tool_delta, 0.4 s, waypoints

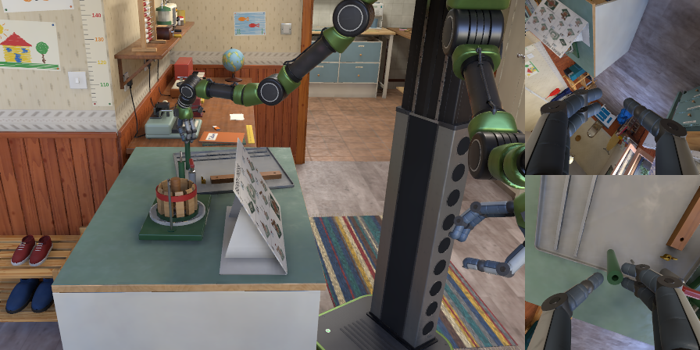R -307 649 1885, 4 100 -5, 64 -6 -77, 24, tips 0 -21 145, 12 21 147, -12 19 147. L 329 395 645, -67 64 37, 13 59 -80, 30, tips 0 24 145, 12 -23 147, -12 -23 147. Base. Camera 790, 1 39 92, 100 -2 0

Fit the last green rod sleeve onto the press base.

R500500511500500500476t500509500i500492500m500490500 L500500500500500500501t500500500i500500500m500500500 B500500500
